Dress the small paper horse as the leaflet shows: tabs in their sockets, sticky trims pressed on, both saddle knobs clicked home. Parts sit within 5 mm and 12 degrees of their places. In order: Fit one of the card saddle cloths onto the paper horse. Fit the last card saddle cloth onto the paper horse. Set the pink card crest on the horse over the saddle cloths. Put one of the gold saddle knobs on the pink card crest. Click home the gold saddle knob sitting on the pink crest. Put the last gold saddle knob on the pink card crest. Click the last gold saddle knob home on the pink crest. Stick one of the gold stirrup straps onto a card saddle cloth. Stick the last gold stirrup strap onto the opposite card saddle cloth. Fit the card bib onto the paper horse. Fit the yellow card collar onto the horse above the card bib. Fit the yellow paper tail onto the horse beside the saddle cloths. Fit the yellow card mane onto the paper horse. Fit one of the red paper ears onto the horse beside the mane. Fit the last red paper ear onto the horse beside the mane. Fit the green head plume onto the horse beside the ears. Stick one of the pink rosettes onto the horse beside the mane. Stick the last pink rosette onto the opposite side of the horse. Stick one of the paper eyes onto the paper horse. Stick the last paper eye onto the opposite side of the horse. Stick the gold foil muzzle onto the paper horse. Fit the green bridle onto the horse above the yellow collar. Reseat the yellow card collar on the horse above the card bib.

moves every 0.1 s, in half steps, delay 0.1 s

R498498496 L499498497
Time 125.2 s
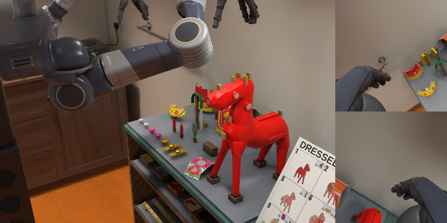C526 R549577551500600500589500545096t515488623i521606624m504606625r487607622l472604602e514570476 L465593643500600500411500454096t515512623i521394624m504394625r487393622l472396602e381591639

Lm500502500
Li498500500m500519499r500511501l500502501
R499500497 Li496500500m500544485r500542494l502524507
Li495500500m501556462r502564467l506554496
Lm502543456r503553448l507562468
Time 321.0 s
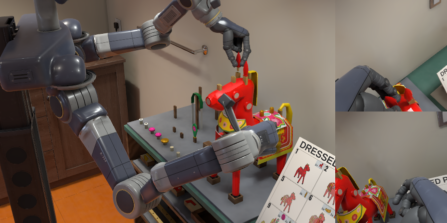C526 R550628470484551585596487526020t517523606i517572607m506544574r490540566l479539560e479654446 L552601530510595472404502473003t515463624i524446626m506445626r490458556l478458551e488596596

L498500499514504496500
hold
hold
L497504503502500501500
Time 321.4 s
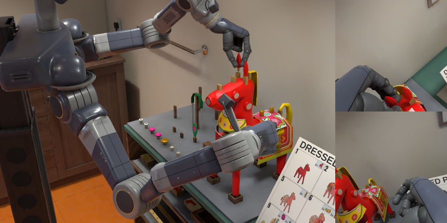C526 R550628470484551585596487526020t517523606i517572607m506544574r490540566l479539560e479654446 L552602530512597479403506475003t515463624i524446626m506445626r490458556l478458551e488595594

L495508503
L496510501500500500500
L498512501
L498510501
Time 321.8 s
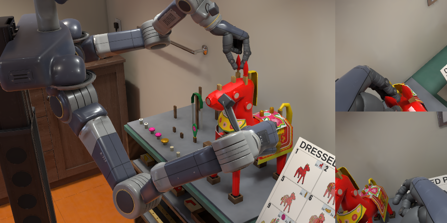C526 R550628470484551585596487526020t517523606i517572607m506544574r490540566l479539560e479654446 L552604530511597479403506475003t515463624i524446626m506445626r490458556l478458551e488596594

L497508503
hold
hold
hold
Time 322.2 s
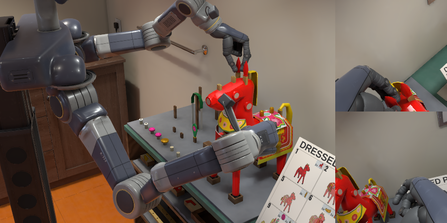C526 R550628470484551585596487526020t517523606i517572607m506544574r490540566l479539560e479654446 L552605530511597479403506475003t515463624i524446626m506445626r490458556l478458551e489597595

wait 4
Lt500496499i500502499m500503499
Lt499500500i500501500m500501500
Lt500502500i500498500m500498500
Lt500503500i500497500m500497500
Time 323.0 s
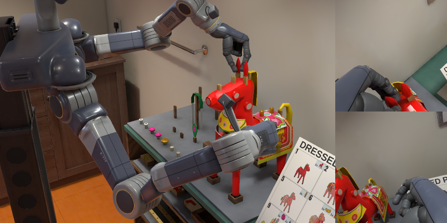C526 R550628470484551585596487526020t517523606i517572607m506544574r490540566l479539560e479654446 L552605530511597479403506475004t515464624i524445626m507445626r490458556l478458551e489597595

Lt500503500i500496500m500496500
Lt500505500i500492500m500492500r500501502l500501501
Lt500503500m500494499r500503503l501502505
Li500496500r500501506l500501504
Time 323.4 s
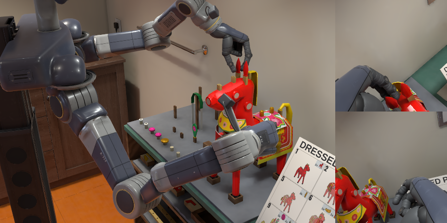C526 R550628470484551585596487526020t517523606i517572607m506544574r490540566l479539560e479654446 L552605530511597479403506475015t515469624i524439626m507439626r490458557l478459551e489597595

Lr500501504l501502504
Lr500500503l500501504
L494494507r500500502l501501504
L492484512r500500502l500499503
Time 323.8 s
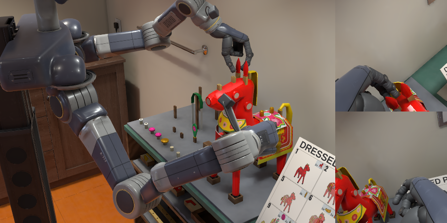C526 R550628470484551585596487526020t517523606i517572607m506544574r490540566l479539560e479654446 L552605530511597479403506475018t515470624i524437626m507437625r490460562l478461557e489597595

L492474523r500500502l500500502e495484517
L488472534r500500502l500500501
L483478545r500500502
L477488558
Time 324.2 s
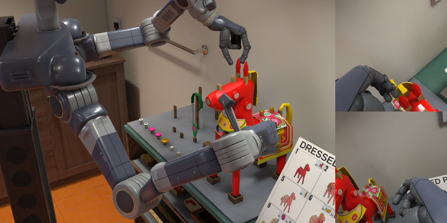C526 R550627470484551585596487526020t517523606i517572607m506544574r490540566l479539560e479654446 L550601534512597479403506475018t515470624i524437626m507436625r490460564l478461559e488594598

L475512566496498499500
L471548567494494500500
L468572568492492500500e484568577
Re500498500 L468580568492492498500e475572580
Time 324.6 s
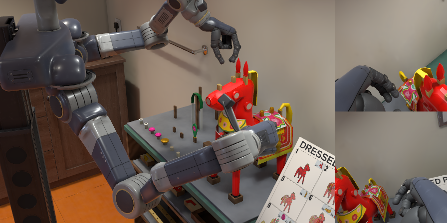C526 R550627470484551585596487526020t517523606i517572607m506544574r490540566l479539560e479654446 L545607549513596476404506472018t515470624i524437626m507436625r490460566l478461560e486601611

L466582567492494500500e466576576
L467582565492494500500e457580571
L469580566492492500500e450578565
L467582565492492500500e441580560
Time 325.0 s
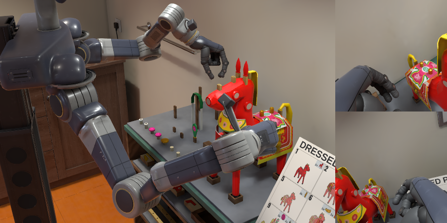C526 R550627470484551585596487526020t517523606i517572607m506544574r490540566l479539560e479654446 L538625563516594471406505466018t515470624i524437626m507436625r490460566l478461560e479618629

L466582567492492500500e433582554
L468580568492492498500e422580548
L468582568492492498500e411580541
L466582567492492500500e404580531
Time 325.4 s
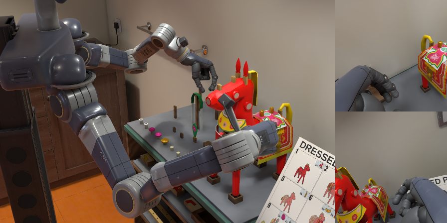C526 R550627470484551585596487526020t517523606i517572607m506544574r490540566l479539560e479654445 L532643578519592466408504460018t515470624i524437626m507436625r490460566l478461560e464636641

L466582567492492500500e396578520
L467582565492494498500e391574511
L467582565492494498500e387570497
L469582566492492500500e388562485
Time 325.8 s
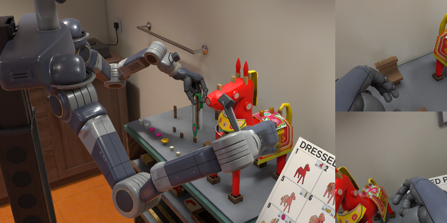C526 R550628470484551585596487526020t517523606i517572607m506544574r490540566l479539560e479654446 L525661592522589461411502455018t515470624i524437626m507436625r490460566l478461560e441653646

L471578558492492500500e399552473
L476572547494494498500e418544468
L485560529496496499500e444530472
L495544509e474518480
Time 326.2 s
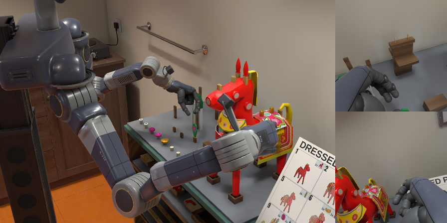C526 R550627470484551585596487526020t517523606i517572607m506544574r490540566l479539560e479654446 L520678604525587457413501451018t515470624i524437626m507436625r490460566l478461560e418665641

L501526498e493510488
L501512496e501504496
L498502499
hold
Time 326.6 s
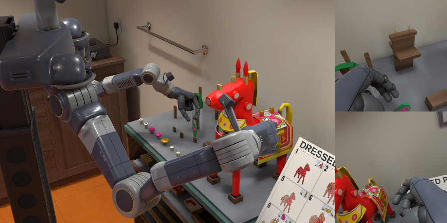C526 R550628470484551585596487526020t517523606i517572607m506544574r490540566l479539560e479654446 L520683604525587457413500450018t515470624i524437626m507436625r490460566l478461560e415668638

hold
L502510494498498499500t500498500i499502499m500501500
L505522489t500494499i499504499m500503499r500500498l501499498
L508526486t500499500i500502500m500501500r500500501l501500500
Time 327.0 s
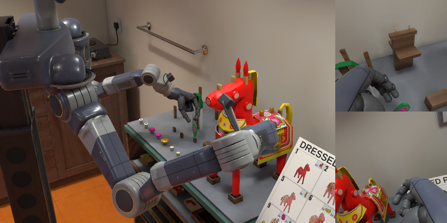C526 R550627470484551585596487526020t517523606i517572607m506544574r490540566l479539560e479654446 L521685603525586456414500450017t515469624i524438625m507437625r490460566l478461559e415668637

L508524488t500496499i500502500m500502500r500500499l500500499
L505520489t500502501i500498501m500499501r500500501l500500501
L502514492t500502501i500498500
L499508498
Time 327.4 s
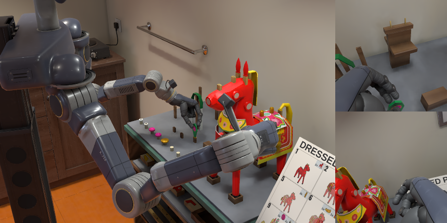C526 R550627470484551585596487526020t517523606i517572607m506544574r490540566l479539560e479654446 L523689600525586456414500450013t515467624i523439626m507438625r490460565l479461559e415670634

hold
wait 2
Lt500494500i500505500m500505500
hold
Lt500494500i500505500m500505500
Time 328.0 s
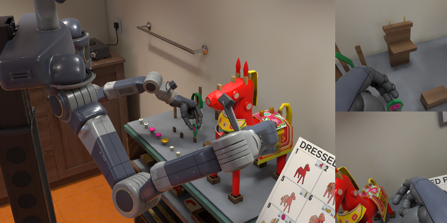C526 R550627470484551585596487526020t517523606i517572607m506544574r490540566l479539560e479654446 L523690600525586457414500450016t515468625i524438625m507438625r490460566l479461559e415671633

Lt500494500i500505500m500506500
Lt500495500i500505500m500505500
Lt500495500i500505500m500506500
L498494499t500496499i500501500m500502499
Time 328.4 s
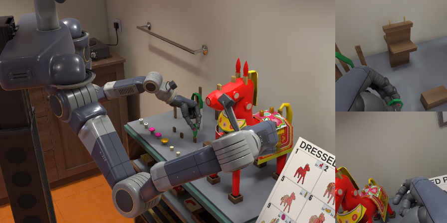C526 R550627470484551585596487526020t517523606i517572607m506544574r490540566l479539560e479654446 L523690600525586457414500450002t515461625i524444626m507445626r490460566l479461559e415671633

L498484499t501491497i499502499m499503498r500500499l500500499
L499468498t501487495i499504498m499504497r500500497l500500497
L500454494t501489496l501500497e525484522
L502442480i499506498m500506498r500500497e538478525
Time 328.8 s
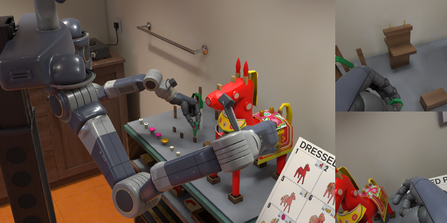C526 R550627470484551585596487526020t517523606i517572607m506544574r490540566l479539560e479654446 L523687600525586457414500450000t515460625i524445626m506445626r490460565l479461558e417670634

L503432461t501490497m500506497r500500497l501499498e558476523
L505422445500502500500e576470519
L509418440r500500497l500500498e589462515
L511416439t501489496m499505498r500500497l500500498e597454511
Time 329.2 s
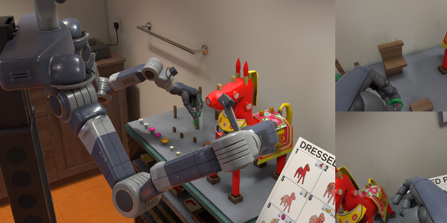C526 R550627470484551585596487526020t517523606i517572607m506544574r490540566l479539560e479654446 L524672592525587457413500450000t515460625i524445626m507446626r490460561l479460555e429665639

L511414441500502500500e601446504
L511414441r500499498l500499498e602440494
L511414441e598436484
L513414441e593434474
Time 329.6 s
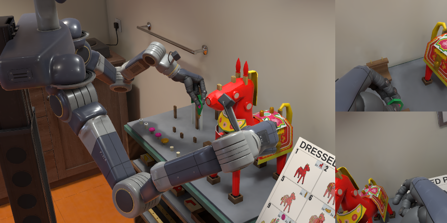C526 R550628470484551585596487526020t517523606i517572607m506544574r490540566l479539560e479654446 L526653578524587457413500451000t515460625i524445626m506445626r491460558l479460553e451653640

L513414441r499499499l500499499e586430466
L513416441e580428458
L511416441e572430452
L511416441r500499499l500500499e563428445
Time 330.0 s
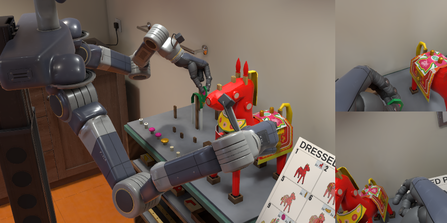C526 R550628470484551585596487526020t517523606i517572607m506544574r490540566l479539560e479654446 L530635565524587457413500451000t515460625i524445626m506445626r490459557l478458552e470637633

L513414441500500500500e556424443
L513416441e548422441
L513418439
L516418438
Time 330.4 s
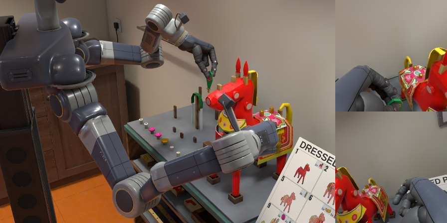C526 R550628470484551585596487526020t517523606i517572607m506544574r490540566l479539560e479654446 L533616551524587457413500451000t515460625i524445626m506445626r490458556l478458551e483621620

L520420437
L524424436500498500500
L529430433
L535442435499498498500e502440434
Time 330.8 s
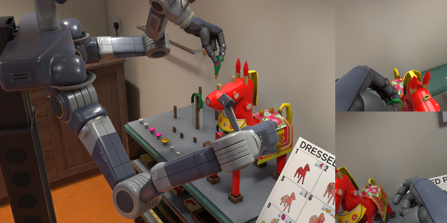C526 R550627470484551585596487526020t517523606i517572607m506544574r490540566l479539560e479654445 L538599537523587457413499451000t515460625i524445626m506445626r490458556l478458551e488605604

L539458443497498495500
L532480461
L518508480
L506516493
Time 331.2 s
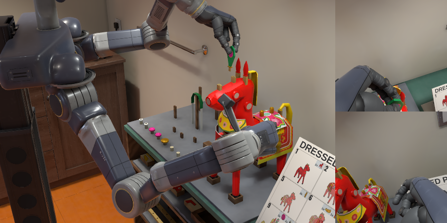C526 R550628470484551585596487526020t517523606i517572607m506544574r490540566l479539560e479654446 L546590524525587457414500450000t515460625i524445626m506445626r490458556l478458551e488595591

L500510500
hold
hold
L495500503502498494500
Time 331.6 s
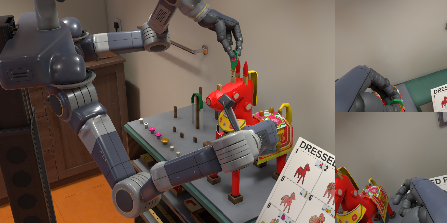C526 R550628470484551585596487526020t517523606i517572607m506544574r490540566l479539560e479654446 L547592523525586456414500450000t515460625i524445626m506445626r490458556l478458551e489596590

L495500503505496489500
L495500503505496491500
hold
L497504503
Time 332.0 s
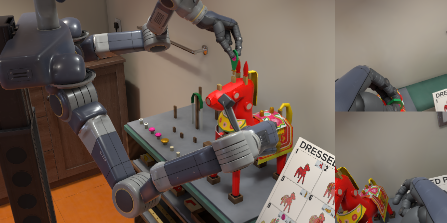C526 R550628470484551585596487526020t517523606i517572607m506544574r490540566l479539560e479654446 L547592523531586459415506448000t515460625i524445626m506445626r490458556l478458551e489597590

L497510503
L498512501
L498510501
L496508501
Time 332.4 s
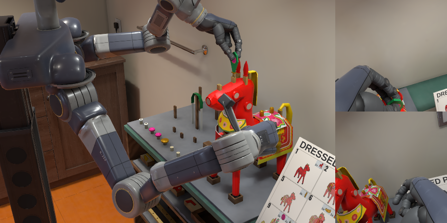C526 R550628470484551585596487526020t517523606i517572607m506544574r490540566l479539560e479654446 L547594523531586459415506448000t515460625i524445626m506445626r490458556l478458551e489598591

L496508501
hold
L497500503
hold
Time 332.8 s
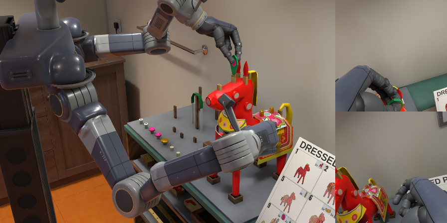C526 R550628470484551585596487526020t517523606i517572607m506544574r490540566l479539560e479654446 L547596523531586459415506448000t515460625i524445626m506445626r490458556l478458551e489599591

hold
Lt500492498i499504498m500505498r500499500
Lt500497499i500502499m500502499
Lt500501500i500499500m500499500r500501500
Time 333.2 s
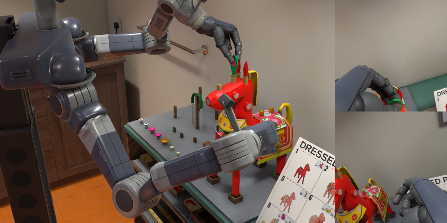C526 R550628470484551585596487526020t517523606i517572607m506544574r490540566l479539560e479654446 L547596523531586459415506448000t515460625i524445626m506445626r490458556l478458551e489599591

Lt500502500i500497500m500497500r500501500
Lt500503500i500496500m500496500
Lt500504500i500495500m500496500
Li500497500r500500503l500501504
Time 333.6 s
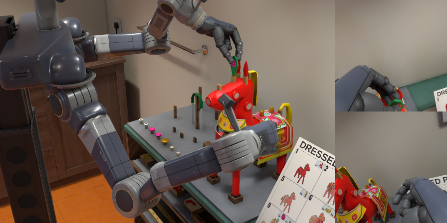C526 R550628470484551585596487526020t517523606i517572607m506544574r490540566l479539560e479654446 L547596523531586459415506448006t515463625i524442625m507442626r490458556l478458551e489599591

Li500499500m500499499r500501504l500501503
Lr500501508l501502506
Lt500500499l500501503
Ll500500503
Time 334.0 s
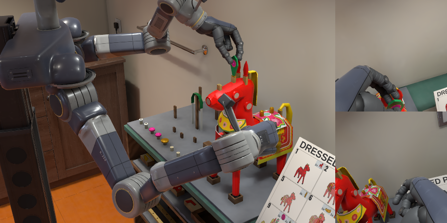C526 R550628470484551585596487526020t517523606i517572607m506544574r490540566l479539560e479654446 L547596523531586459415506448010t515466625i524440625m506441625r490459562l478460556e489599591

Lr500500502l500500502
Lr500500502
L495490505
L493482510l501500501
L489478516
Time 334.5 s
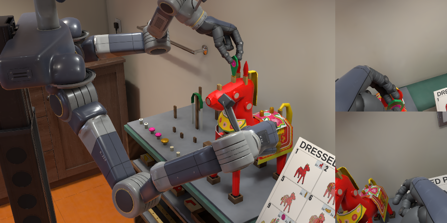C526 R550628470484551585596487526020t517523606i517572607m506544574r490540566l479539560e479654446 L547595524531586459415506448010t515466624i524440625m506441625r490459566l478461558e489599591

L485478523
L479482531l500500501
L474486540e497496532
L476490539e496500534
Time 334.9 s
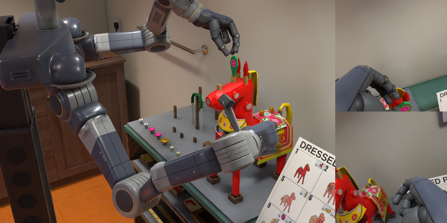C526 R550628470484551585596487526020t517523606i517572607m506544574r490540566l479539560e479654446 L544591528531586459415506448010t515466624i524440625m506441625r490459566l479461559e489598594

L480492534e498498522
L486494519
hold
hold
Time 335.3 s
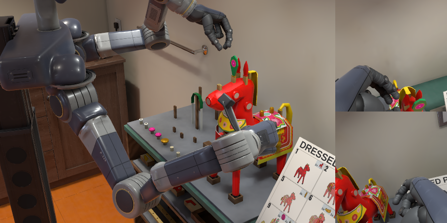C526 R550627470484551585596487526020t517523606i517572607m506544574r490540566l479539560e479654446 L540589535531586459415506448010t515466624i524440625m506441625r490459566l479461560e488597600

hold
hold
R497496503
Re507504496 L498496501e500502494
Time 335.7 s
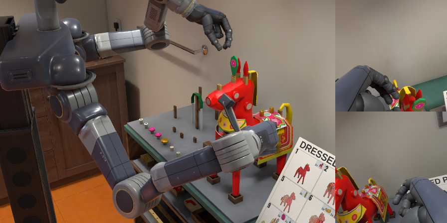C526 R550627470484551585596487526020t517523606i517572607m506544574r490540566l479539560e479654446 L540589535531586459415506448010t515466624i524440625m506441625r490459566l479461560e488597600

Re510510493 Le498506491
Re512514493 Le497510489
Re512512493 L497498503e496510491
Re512512493 Le496508491
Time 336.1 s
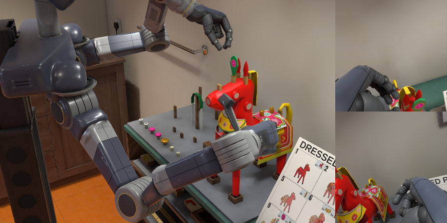C526 R550627470484551585596487526020t517523606i517572607m506544574r490540566l479539560e481656444 L540589534531586459415506448010t515466624i524440625m506441625r490459566l479461560e488599599

R496498501e510510494 Le496508493
Re507506498 L496500501
hold
hold
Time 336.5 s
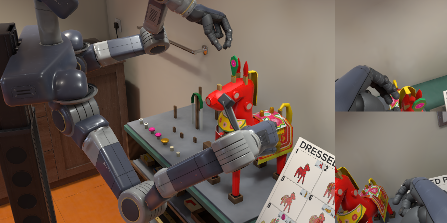C526 R550627470484551585596487526020t517523606i517572607m506544574r490540566l479539560e482659443 L540589534531586459415506448010t515466624i524440625m506441625r490459566l479461560e487600597

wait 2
Lt500501501i500498501m500501500
Lt500511503i499487503m499508493
L498498501t499527503i496470503m499517476
Lt500539499i493462498m499516459
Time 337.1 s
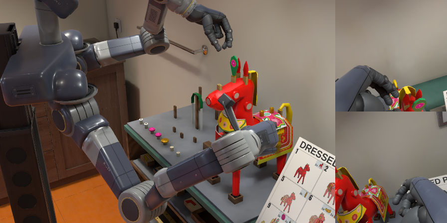C526 R550627470484551585596487526020t517523606i517572607m506544574r490540566l479539560e482659443 L540589535531586459415506448017t515471626i524433628m506446621r490459566l479461560e487600597

Lt500536496i494468495m501506460
Lt501523496i494482495m501500476
Lm501499491
Lm500500496
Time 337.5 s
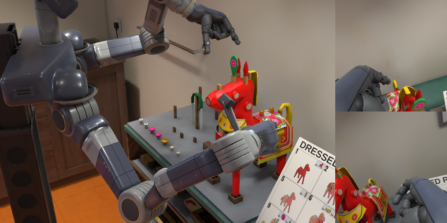C526 R550627470484551585596487526020t517523606i517572607m506544574r490540566l479539560e482659443 L540589534531586459415506448068t515511623i516398625m506457578r490459566l479461560e487600597

hold
R493504509498500499500t500499500 L493504509t500492501i500509501
R484512518496498499500 L488512520502502501500t500485501i500511502
R472522532493496496500 L482522534503504503500t500485499i500512501
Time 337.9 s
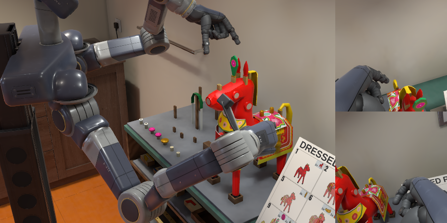C526 R549628471484552584596487526020t517523606i517572607m506544574r490540566l479539560e482659444 L540590535531586460415506448065t515508624i515400625m506457575r490459566l479461560e487601598

R460534547489494495500 L475534551505506504500t500488495i500513492e498528551
R448544560487492494500 L469544564508506502500t500489488i500512489e488522578
R441550568488490492500 L465552573510508503500t501489484i501512483e474508599
R438552572486488492500 L462556576509508505500t501490487i501510488e458498613
